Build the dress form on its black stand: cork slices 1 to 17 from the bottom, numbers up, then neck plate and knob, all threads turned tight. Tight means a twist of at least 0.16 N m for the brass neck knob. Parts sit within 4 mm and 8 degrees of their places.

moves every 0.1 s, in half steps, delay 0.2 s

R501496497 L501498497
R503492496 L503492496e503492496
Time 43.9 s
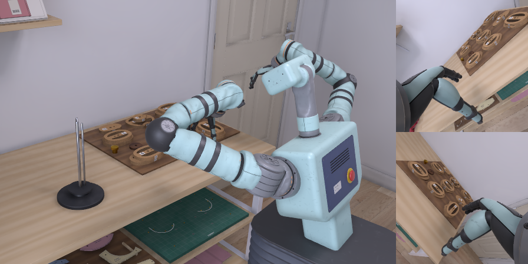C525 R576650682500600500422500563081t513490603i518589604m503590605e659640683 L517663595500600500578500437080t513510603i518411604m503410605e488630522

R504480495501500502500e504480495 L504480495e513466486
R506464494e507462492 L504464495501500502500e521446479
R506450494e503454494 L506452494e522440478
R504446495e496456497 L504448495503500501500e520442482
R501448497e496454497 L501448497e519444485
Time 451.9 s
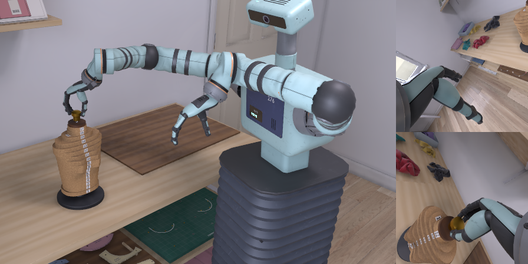C525 R415645587501600500402501518030t513517605i518561606m503559605e467615651 L507626515500600500586500551080t513510603i518411604m503410605e580581473

R503496501497396502500t500499500
R501496502497396502500
R500496500497398499500
R502496499497398499500t501504500i500496500m500497500
R502496499498396501500t501506500i500494500m500494500
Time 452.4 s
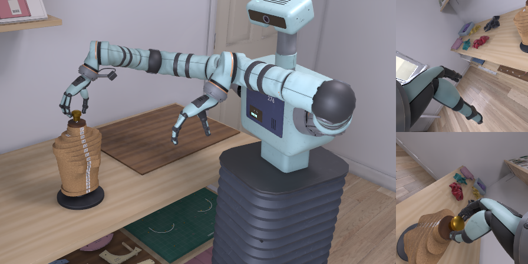C525 R415645587500600501430500428036t512515605i518564606m503563605e470623663 L507626516500600500586500551080t513510603i518411604m503410605e580581473

R502496499498404501500t500506500i500494500
R503496498498444501500t500505500i500499500m500494500
R506496499501486502500t500500499m500494500
R505496502501506502500t500502499i500497499m500499499
R504496503500516500500t500507499i500493499m501499499
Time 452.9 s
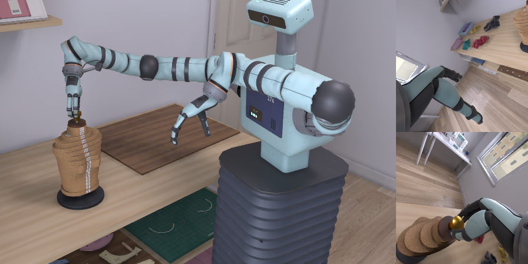C525 R415645587501600499505499400027t513519605i518560606m503558606e467624651 L507626515500600500586500551080t513510603i518411604m503410605e580581473

R504496503500550500500t501511498i500491498m501497498
R504496503502584499500t502513497i500490498m501495498
R504496503500598500500
R503496501500602500500e509486532
R504496500500602500500
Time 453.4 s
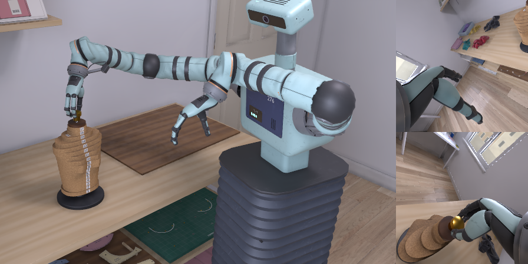C525 R415645587501600500470501405026t512520604i518559606m504557605e469624659 L507626515500600500586500551080t513510603i518411604m503410605e580581473

R504496500500602500500
R503496498500602500500
R503496498500602500500
R503496501501602502500
R502496499503602501500
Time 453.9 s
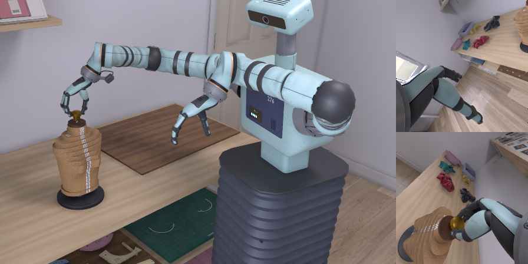C525 R415645587502600500405501469025t512520604i518559606m504557605e469618660 L507626515500600500586500551080t513510603i518411604m503410605e580581473

R502496499502602499500
R502496499501594502500t502509498i499494498m500497499
R503496501501556502500t501503500i500498500m500499500
R503496501501508502500t501500500i500501500m500501500
R503496501500456500500t501499500i500502500m500501500
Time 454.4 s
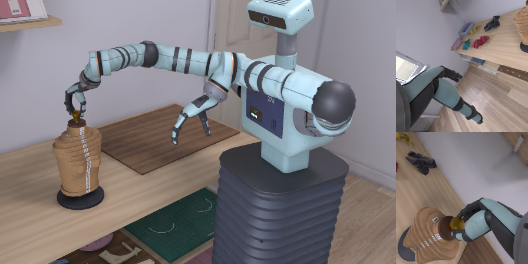C525 R415645587501600499419501559026t512519604i518558605m504557605e466609642 L507626515500600500586500551080t513510603i518411604m503410605e580581473

R501498502500416500500t501499500i500502500m500502500
R501498502498400501500t500498500i500502500m500502500
R504496503498398501500t500496500i500503500m500504500
R503496501498398501500t500497500i500503500m500503500
R503496501498396501500t500499500m500503500
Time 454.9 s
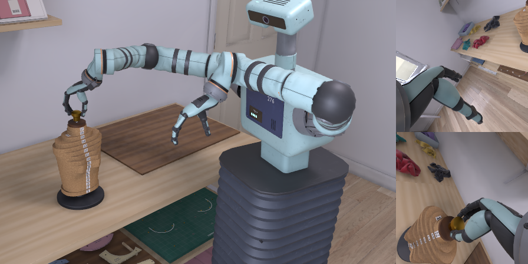C525 R415645587501600499402501518031t512517605i518561606m504559605e467615652 L507626515500600500586500551080t513510603i518411604m503410605e580581473

R503496501498396501500
R501496502498398501500
R500496500498398501500i499500500
R502498499498398501500t501504500i499496500m500497500
R502498499500398500500t501506500i499494500m500495500
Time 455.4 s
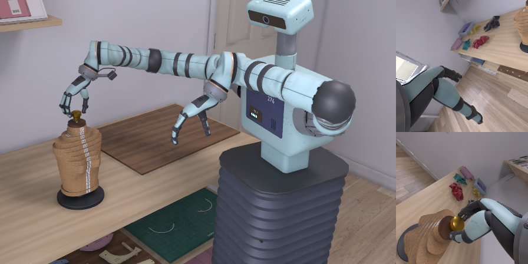C525 R415645587501600500430501429036t512515605i518564606m504563605e470622663 L507626516500600500586500551080t513510603i518411604m503410605e580581473

R502496499498404501500i500494500m500495500
R503496498499442503500t500505500i500499500m500495500
R504496500501486502500t500499500m500495500
R505496502501506502500m500497500
R505496502500516500500t500505499i500493499m500499499
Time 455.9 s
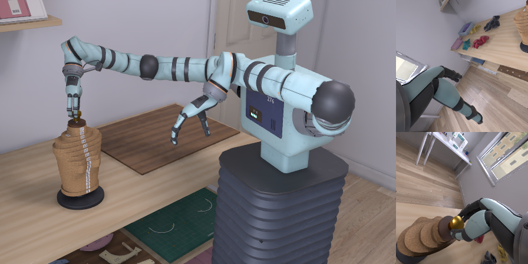C525 R415645587501600499505499400028t513519605i518561606m504558605e467624651 L507626515500600500586500551080t513510603i518411604m503410605e580581473

R504496503502550499500t501510498i500491498m500498498
R504498503502584499500t501513497i500490498m500496498e513506552
R504496503500598500500
R504496503500602500500
R503498501500602500500
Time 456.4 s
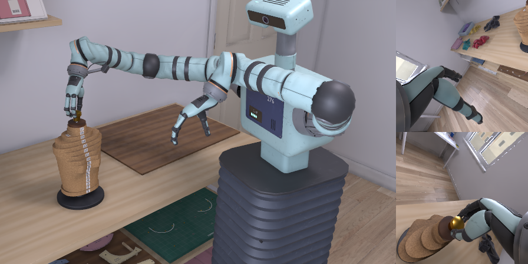C525 R415645587501600500470501405026t512520604i518559606m503558605e468625659 L507626515500600500586500551080t513510603i518411604m503410605e580581473

R504498500500602500500
R503496498500602500500
R502498499501602502500
R503498501501602502500
R503498501500602500500t503511498
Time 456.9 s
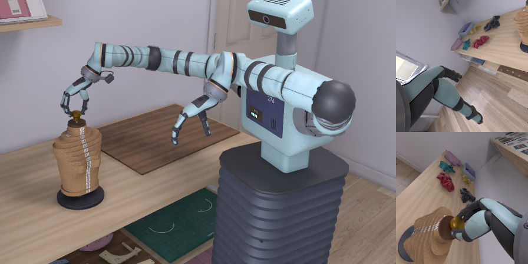C525 R415645587502600500405501470026t512520604i518559606m503557605e469618660 L507626515500600500586500551080t513510603i518411604m503410605e580581473

R502498499502602499500
R502496499503594501500
R501496502503558501500
R501496502501522502500
hold
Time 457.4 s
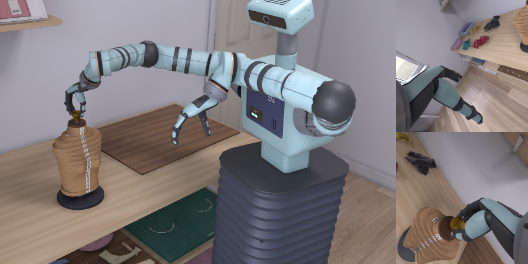C525 R415645587501600499419501559026t512519605i518558606m503557605e466609641 L507626515500600500586500551080t513510603i518411604m503410605e580581473

hold
R503496501500496500500t503509498i499495498m500498499
R503498501500486500500t501503500i500498500m500499500
R503498501499450498500t500499500i500501500m500501500
R503498501499416498500t499499500i500501500m500502500
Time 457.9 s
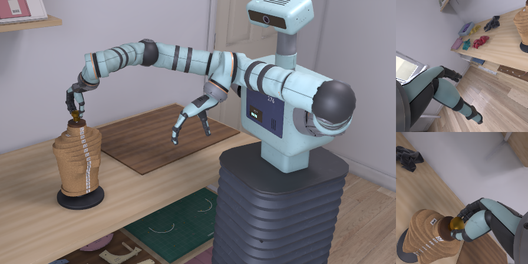C525 R415645587500600500425500566026t512519605i518558606m503557605e466607639 L507626515500600500586500551080t513510603i518411604m503410605e580581473

R501498502500400500500t499498500i500501500m500502500
R501496502498396501500t499497500i500502500m500502500
R503496501498396501500t500496500i500504500m500504500
R504496500498398501500t500497500
R503496501498398501500t501499500i500502500
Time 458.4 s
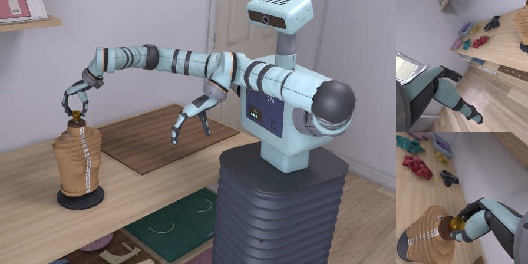C525 R415645587501600500400501498031t512517605i518561606m503559605e467616655 L507626516500600500586500551080t513510603i518411604m503410605e580581473

R501496502498398501500
R502498499498396501500t501501500
R502498499500396500500t500505500i500496500m501497500
R502498499500398500500t500506500i500494500m501495500
R503496498498406501500t500506500i500494500
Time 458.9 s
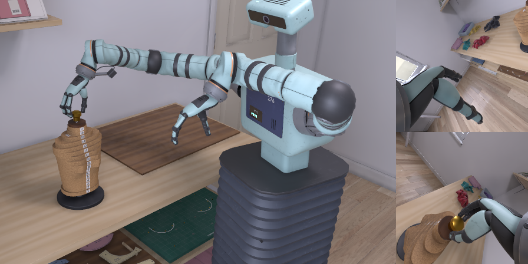C525 R415645587500600500445500416036t512514605i518564606m503563605e470623662 L507626516500600500586500551080t513510603i518411604m503410605e580581473

R503496498498444501500t500505500i500499500m500495500
R504496500500486500500t500502499i500496499m500499500
R505496502501506502500t500507498i499494498
R504496503501516502500t501509498i499493498m500499499
R504496503502548499500
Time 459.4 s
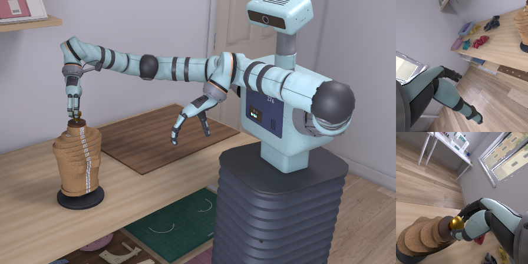C525 R415645587501600499505499400027t513519605i518560606m504558605e467624651 L507626515500600500586500551080t513510603i518411604m503410605e580581473

R503496501502582499500e512504551
R503496501500598500500t502509498i500493499m500498499
R504496500500602500500t502510498i500492499m500497499
R504496500500600500500t502511497
R504496500500600500500i499491498
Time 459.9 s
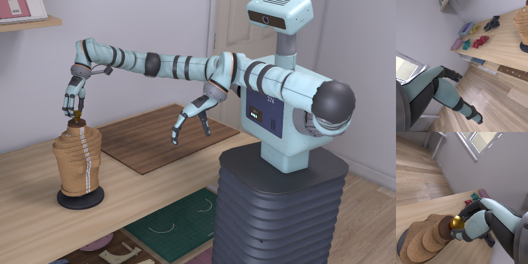C525 R415645587501600500452501412026t512520604i518560605m504558605e469624661 L507626516500600500586500551080t513510603i518411604m503410605e580581473

R502496499500602500500
R502496499500602500500
R502496499500602500500
R503496501502602499500
R503496501502602499500
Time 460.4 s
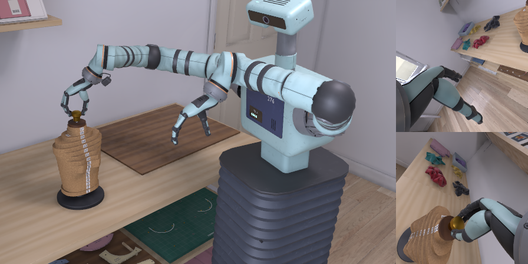C525 R415645587501600499401501488026t512520604i518559605m503557605e468616658 L507626515500600500586500551080t513510603i518411604m503410605e580581473

R502496499502594499500t502509499i500495499m500499500
R502496499502556499500t501503500i500498500
R503496501500508500500t501500500i500501500m500501500
R504498503500456500500t501499500i500502500m500501500
R503498501500416500500t501498500i500502500m500502500
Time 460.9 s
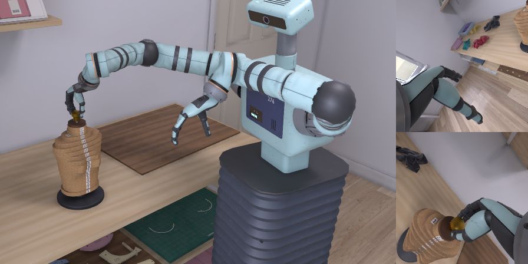C525 R415645587500600500422501563026t511519604i518558605m503557605e466607640 L507626515500600500586500551080t513510603i518411604m503410605e580581473

R501496502499400498500t500498500i500502500m500503500
R502496503498396501500t500497500i500502500m500503500
R503496501498396501500t500499500i500502500m500503500
R503496501500396500500
R503498501497398499500t501500500
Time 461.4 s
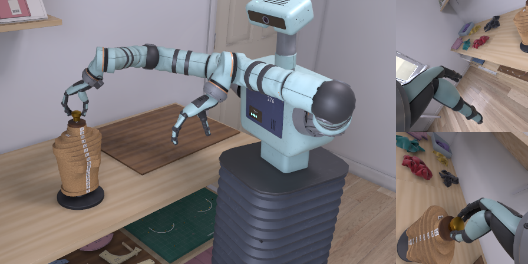C525 R415645587500600500400500498033t512516605i518562606m503561605e467616656 L507626516500600500586500551080t513510603i518411604m503410605e580581473

R502498499497398499500m500501500
R502496499497396499500
R502496499497398499500t500503500i500496500m500497500e490528462
R503496501498398501500t500505500i500494500m500495500
R504498500498404501500t500505500i500494500
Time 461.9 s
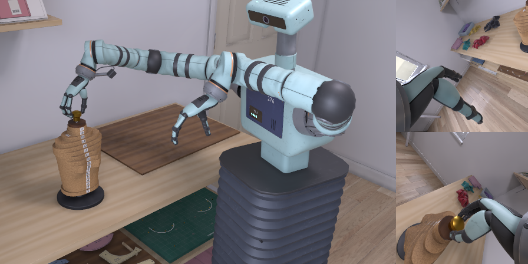C525 R415645587501600500445501416035t512516605i518563606m503563605e469623662 L507626516500600500586500551080t513510603i518411604m503410605e580581473

R503496498498444501500t500505500i500499499m500495500
R504496500501486502500t500499500m500498500
R504496503503506501500t500505499i500495499
R504496503501516502500t500509498i500492499m500499499
R503498501500548500500
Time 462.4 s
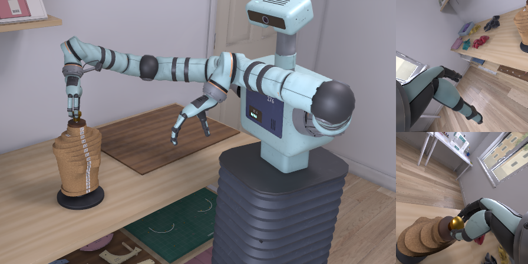C525 R415645587501600499505499400028t513519605i518561605m503558605e467624651 L507626515500600500586500551080t513510603i518411604m503410605e580581473

R503498501502584499500t501508498m500498499
R504496503500598500500t502509498i499492498m500498499
R503496501500600500500t503510498m500497499
R503498501500602500500i499491498
R503498501500602500500t503510498
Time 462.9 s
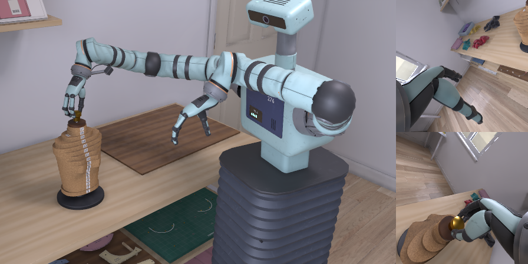C525 R415645587501600500452501412026t511520604i519559606m503558605e469623661 L507626515500600500586500551080t513510603i518411604m503410605e580581473

R503496501500602500500
R502496499500602500500
R502498499500602500500
R503498501502602499500
R503498501502602499500
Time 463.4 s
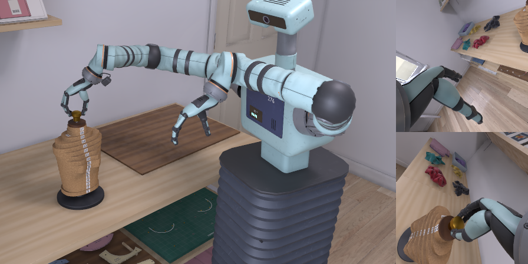C525 R415645587501600500401501489026t513520604i518559605m503557605e468616658 L507626515500600500586500551080t513510603i518411604m503410605e580581473

R502496499503594501500
R502496499501558502500
hold
R502496503499504498500
hold
